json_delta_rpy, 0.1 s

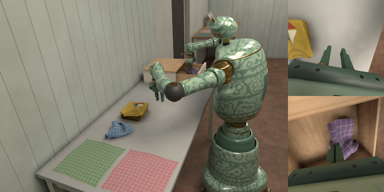R 442 -465 893, 1 -24 -97, 0 -97 24, 2. L 452 262 933, -2 -8 -100, -98 20 0, 28. Base. Camera -48 1390 1558, 43 -79 -43, -90 -44 -9

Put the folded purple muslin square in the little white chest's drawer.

{"right": {"position": {"x": 0.6, "y": 7.6, "z": -6.6}, "rotation": {"roll": -0.2, "pitch": 0.0, "yaw": 0.0}, "grip": 0.00}}
